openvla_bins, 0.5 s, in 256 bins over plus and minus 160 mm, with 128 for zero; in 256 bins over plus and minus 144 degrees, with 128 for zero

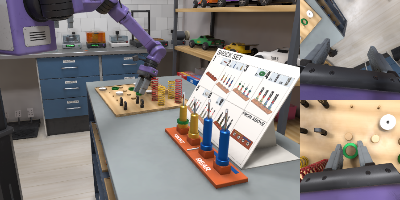R -51 -44 1285, -40 92 -2, -60 -25 76, 37. L -463 -398 1432, 0 95 31, -88 -15 45, 94. Base. Camera 1220, 0 -95 -31

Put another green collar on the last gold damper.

141 71 75 128 128 128 0 128 128 128 128 128 128 255 128 128 128
